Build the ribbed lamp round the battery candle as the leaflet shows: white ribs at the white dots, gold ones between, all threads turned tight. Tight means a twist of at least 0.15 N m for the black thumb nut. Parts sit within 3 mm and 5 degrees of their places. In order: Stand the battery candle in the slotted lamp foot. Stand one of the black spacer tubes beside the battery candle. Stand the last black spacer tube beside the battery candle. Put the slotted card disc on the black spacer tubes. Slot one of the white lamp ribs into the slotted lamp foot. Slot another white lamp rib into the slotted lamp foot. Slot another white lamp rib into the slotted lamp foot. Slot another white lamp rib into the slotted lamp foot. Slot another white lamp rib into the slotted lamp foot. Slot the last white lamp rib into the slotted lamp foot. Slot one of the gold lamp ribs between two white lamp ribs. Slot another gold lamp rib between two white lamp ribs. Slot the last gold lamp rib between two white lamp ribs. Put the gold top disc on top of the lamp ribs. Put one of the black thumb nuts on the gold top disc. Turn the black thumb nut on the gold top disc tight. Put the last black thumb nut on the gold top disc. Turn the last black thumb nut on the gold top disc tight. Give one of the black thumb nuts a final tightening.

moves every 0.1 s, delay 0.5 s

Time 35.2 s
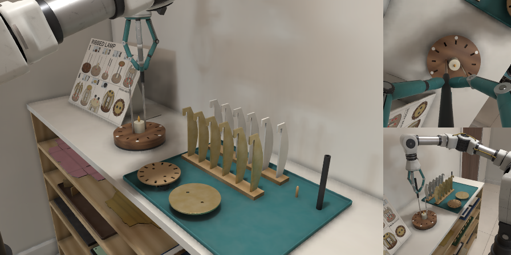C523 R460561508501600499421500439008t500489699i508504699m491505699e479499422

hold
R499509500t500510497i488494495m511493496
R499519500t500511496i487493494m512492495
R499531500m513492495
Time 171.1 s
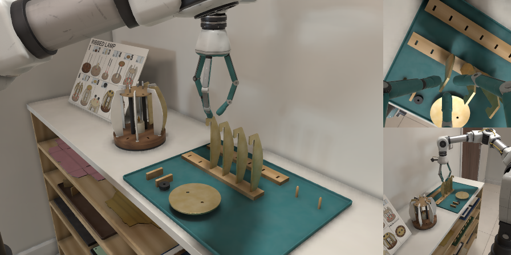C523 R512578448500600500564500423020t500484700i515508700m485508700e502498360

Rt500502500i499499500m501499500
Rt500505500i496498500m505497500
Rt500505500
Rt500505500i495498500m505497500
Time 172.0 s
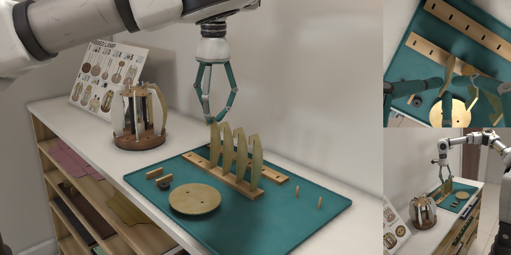C523 R512580448500600500564500423011t500489700i511506700m490506700e502499360

Rt500506498i496497498m506496497
Rt500511497i492494496m512492495
Rt500515495i487491493m516490493
R499498501
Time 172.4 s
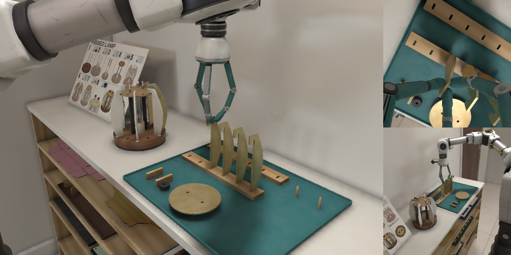C523 R512580448500600500564500423006t500490700i507505700m492505700e502499360

R499492501i487490493m513490494
R498484500
R497475500
R497469501
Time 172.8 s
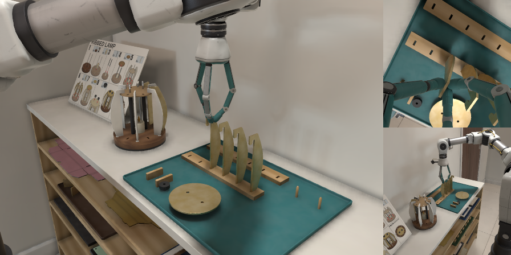C523 R512580448500600500564500423001t500492699i505504699m495504699e502499360

R493461507500497500500e494483505
R486454514500492500500i488489494m512489494
R477448525500488500500
R468447533500485500500
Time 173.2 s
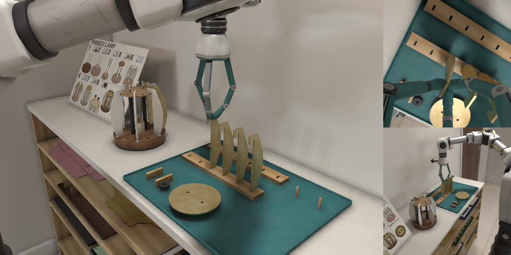C523 R512576448500600500564500423001t500492699i504504699m495504699e502497360

R462449541500483500500
R459453545500482500500
R457457548500481500500e482480548
R455460549500480500500i489489494m512489494e479481550
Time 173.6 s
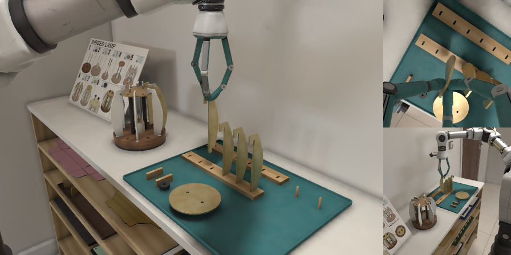C523 R508562452500600500570500428000t500492699i504503699m495504699e500491363

R454462550500479500500e476483551
R453463550500479500500
R453463551500479500500
R453464551501478500500
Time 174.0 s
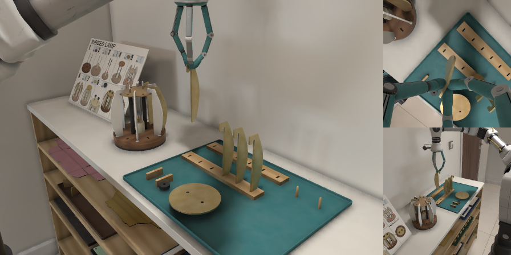C523 R495545467499600500583500444000t500492699i504503699m495504699e495483378

R453464551501478500500
R453466551501478500500i490488494m511488494
R452470552500478500500
R452478553500478500500
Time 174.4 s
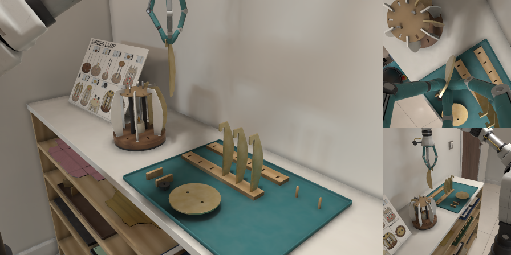C523 R480533484499600500594500466000t500492699i505503699m495504699e485477397

R454491550501480500500
R459506544501482500500
R466524536501483500500
R473540529501483500500
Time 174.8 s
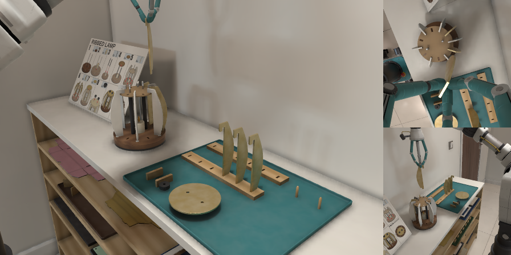C523 R465521501499600500600501492000t500491699i505503699m495503699e470475416

R480556521501482500500m510489495
R487566514501481500500e515525505
R493572507501481500500
R496574502501482500500
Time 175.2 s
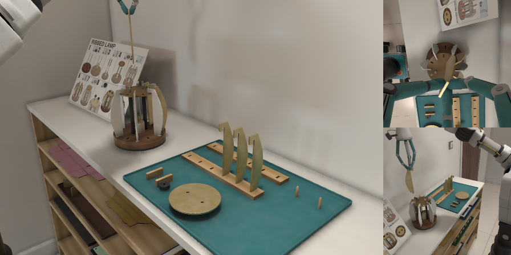C523 R450522517498600500599502515000t500491699i505503699m495503699e454480433

R498570500501484500500
R498564499500486500500
R499550498500490500500
R500537497500493500500i491488495m509488495
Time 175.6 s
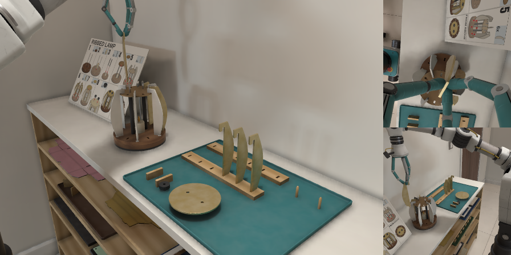C523 R445543523499600500593501536000t500491699i505503699m495503699e457488436

R500521497
hold
R499502499
R499500500501500500500
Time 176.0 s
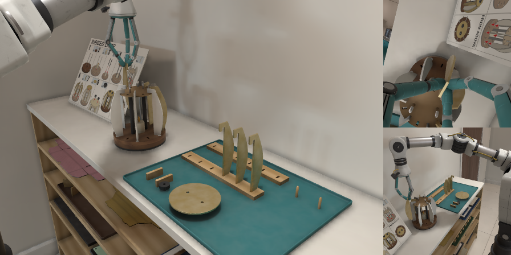C523 R445566523499600499586501551000t500491699i505503699m495503699e464497436

hold
hold
hold
R501499492499500500500
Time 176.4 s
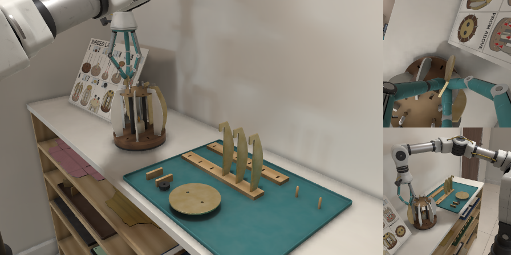C523 R445571523499600500584501554001t500491700i505502699m495503699e465500435

R503500484t500515494m508488495
R504500481
R503500483
R502500489499500499500
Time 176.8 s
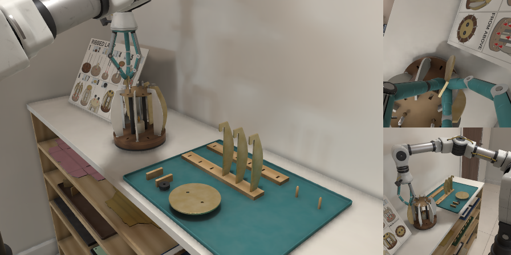C523 R445571523498600500584501554001t500491700i505502699m495503699e466500435

R500501495
R499504498
R498506500
R499505500
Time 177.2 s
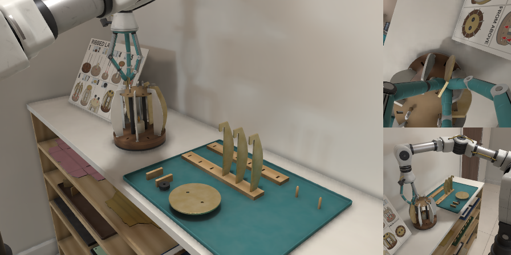C523 R447572518498600500584501554001t500491699i505502699m495502699e470499431

R499503500
hold
R499501501
R500501501
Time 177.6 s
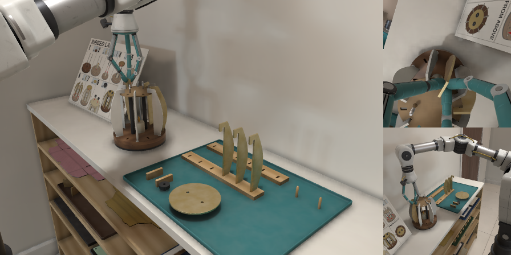C523 R447573516499600499584501554001t500491699i505502699m495502699e471499431

hold
hold
hold
R498497500
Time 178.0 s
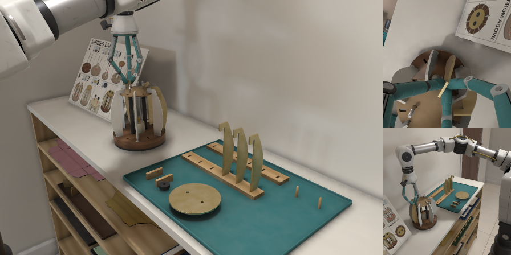C523 R447573516499600499584501554001t500491699i505502699m495502699e471499431

R498493500
R498493500
hold
hold
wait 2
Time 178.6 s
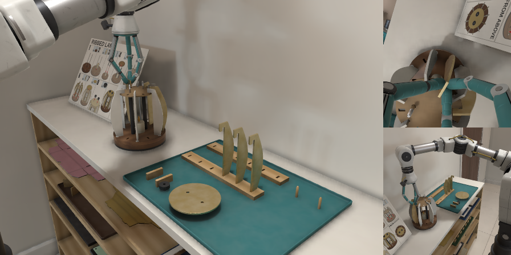C523 R448573517499600499584501554001t500491699i505502699m495502699e471499431

R498499501
R498503501
R499506501
R499506500
R499504500
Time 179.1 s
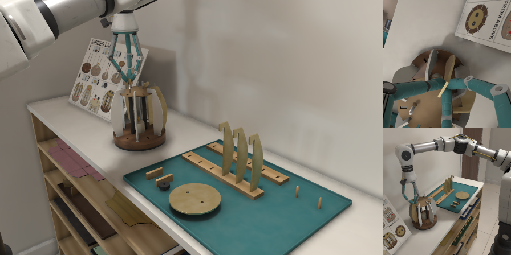C523 R448572517499600499584501554001t500491699i505502699m495502699e471499431

hold
R499500499
hold
hold
R499499500
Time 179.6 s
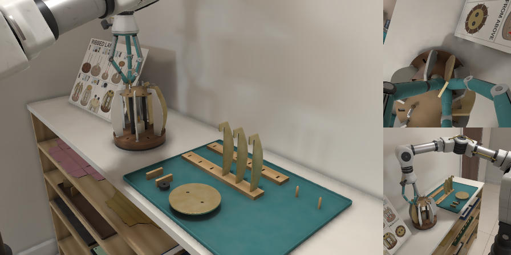C523 R448574517499600499584501554001t500491699i505502699m495502699e471500431

hold
hold
R498502500
R499504500
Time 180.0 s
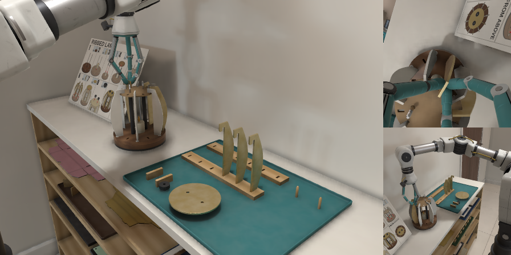C523 R448574517499600499584501554001t500491699i505502699m495502699e471500431

hold
hold
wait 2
R498500500
R498501500
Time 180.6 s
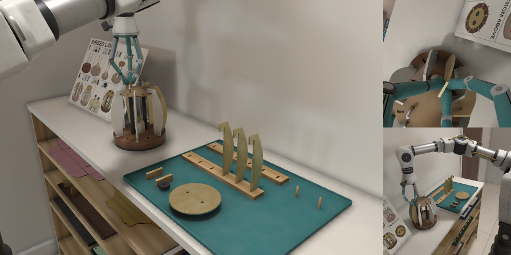C523 R448575517499600499584501554001t500491699i505502699m495502699e471500431

hold
hold
hold
Rt500511496i494491496m505491497
Rt500504499i498497499m502497499
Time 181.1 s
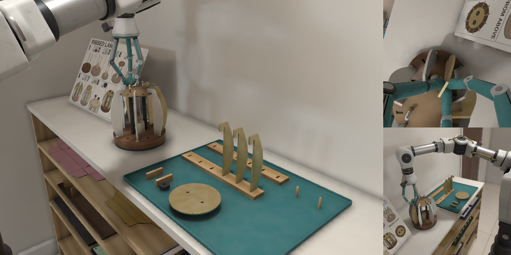C523 R448575517499600499584501554001t500491699i505502699m495502699e471501431

Rt500499500i501500500m499500500
Rt500499500i501501500m499501500
Rt500499500i502501500m498501500
Rt500499500i502501500m498501500
Rt500495500i507503500m494503500
Ri506503500
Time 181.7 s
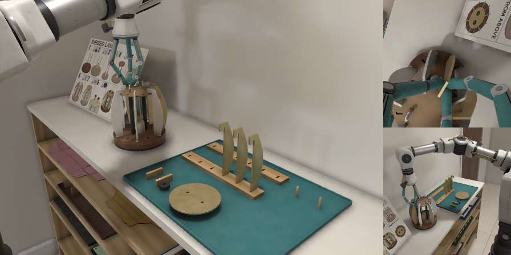C523 R448576517499600499584501554003t500489700i505503699m494503699e471501431

Rt500498500
Rt500501500m498501500
R499498500
R499490500
R499480499
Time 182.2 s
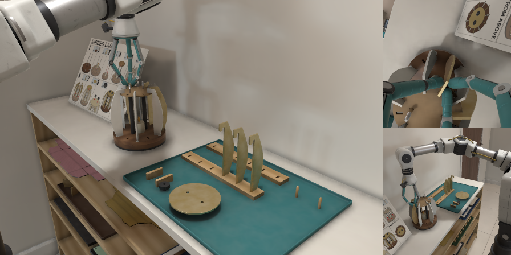C523 R448576517499600499584501554012t500485700i510505699m490506699e471501431

R501474496500502500500e499486494
R506473491500505500500
R516477480500510500500
R527483469500515500500
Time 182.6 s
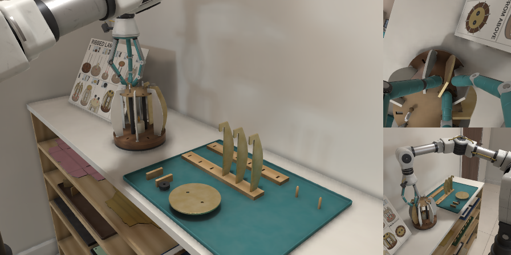C523 R448575517499600499584501554017t500485700i513507699m487507699e471500431

R538489457500520500500
R544496449500525500500
R547500446500528500500e536492445
R548502445500530499500
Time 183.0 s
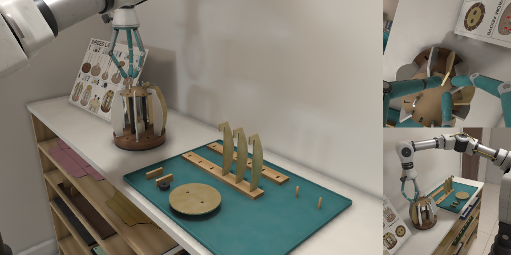C523 R450567514499600499587501550017t500485700i513507699m487507699e472495428

R548503444499531499500
R548504445499532500500
R548504445499532500500
R548503445500533500500e518499443
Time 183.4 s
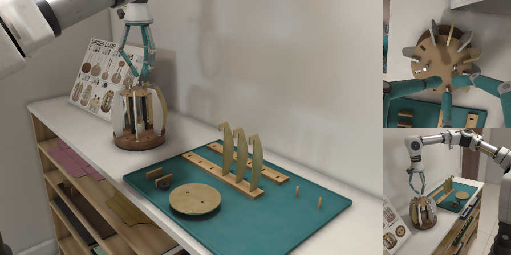C523 R465564498499600500597501525017t500485700i513507699m487507699e485492411

R548503445500532500500
R548503445500532500500
R548503445499531500500
R548504445499530500500
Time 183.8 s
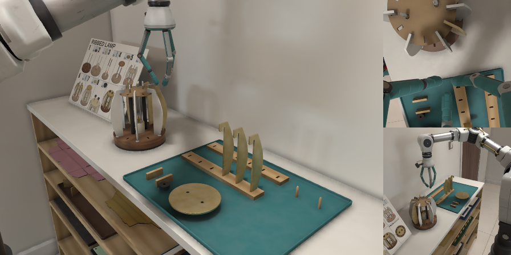C523 R482566479500600500599500487017t500485700i513507699m487507699e494490391

R546504447499527499500e504506451
R543504451499524499500e502506456
R535505459500518499500e501507463
R526507469500514500500e501508473
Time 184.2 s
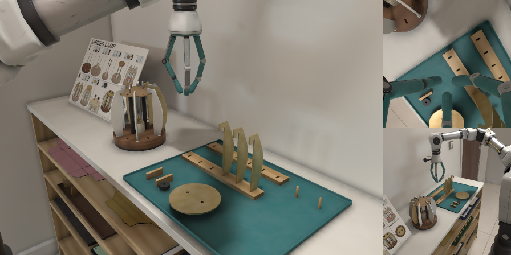C523 R499567460499600501587501451017t500485700i513507699m487507699e499491371

R516510481
R507512491499504500500
R501509498
R499505500
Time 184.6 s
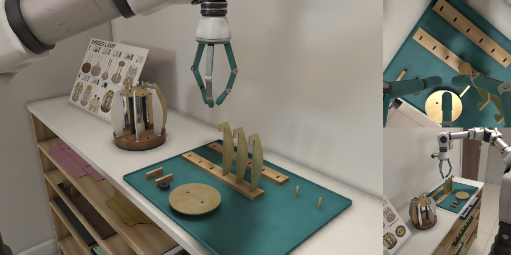C523 R515569443500600501569500428017t500485700i513507699m487507699e500493355

hold
hold
hold
R499505501t500499500i501501500m499501500
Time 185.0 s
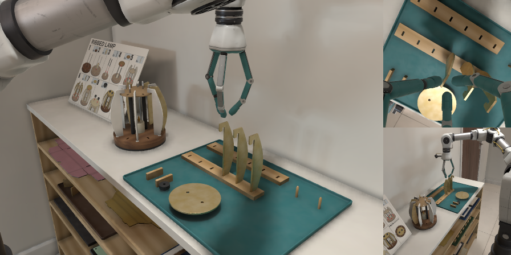C523 R519573438500600500564500423017t500485700i513507699m487507699e501495351

R499512502500500499500
R499516502i501501500
R499515501
R498510500
R498504500
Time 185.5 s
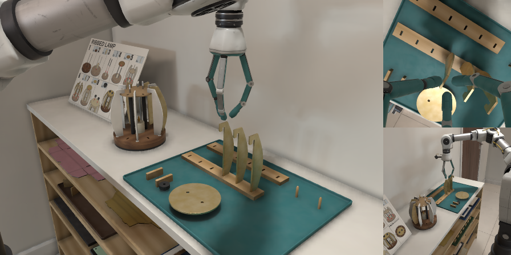C523 R519574438500600500564500423017t500485700i513507699m487507699e501495351

hold
hold
Rt500504500i497499500m502499500
Rt500506500i495498500m504498500
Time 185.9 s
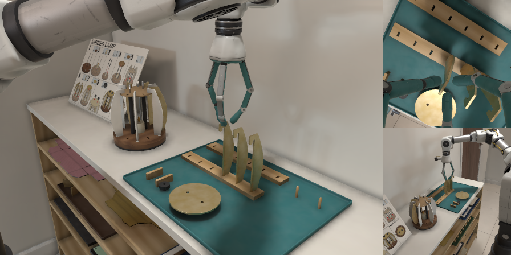C523 R520579439500600500564500423019t500484700i514508700m486508699e502498352

Rt500506500
Rt500506500i496497500m504498500
Rt500506500i496497500m504498500
Rt500501500i500499500m504497500
Rt500500499m504497500
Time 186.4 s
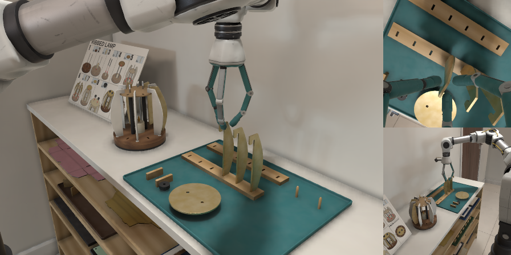C523 R519580439500600500564500423016t500486700i512507700m487508699e502498352

Rm505496499
Rt500503499i498499499m501498499
Rt500508497i493495497m505496497
Rt500513496i487492495m511493495
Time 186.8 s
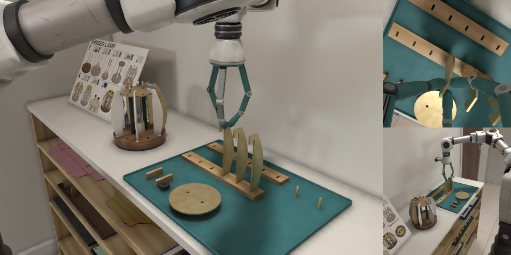C523 R519580439500600500564500423007t500492701i509506700m491506700e502498352

Rt500515494i485490493m515490493
R499498500t500514495i488490494
R499490500m513489493
R499481501m512489494
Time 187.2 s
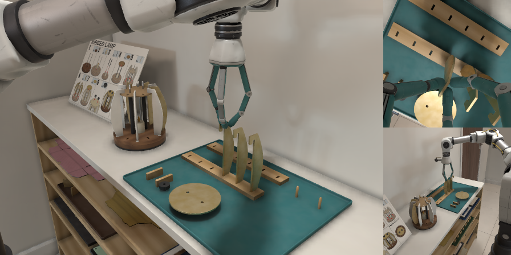C523 R520580439500600500564500423006t500491700i509506700m493505700e502498352

R498475501
R496474502500502500500
R490475507500507500500
R482477514500514500500i489489495m511488494e496486511
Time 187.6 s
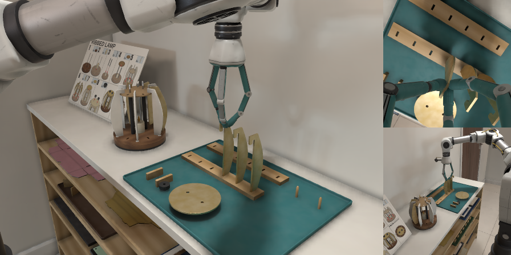C523 R520580439500600500564500423001t500493699i505505699m496505699e502498352

R470481524500524500500e495483519
R460487533500532500500e494481527
R450493541500542500500
R445498546500549500500
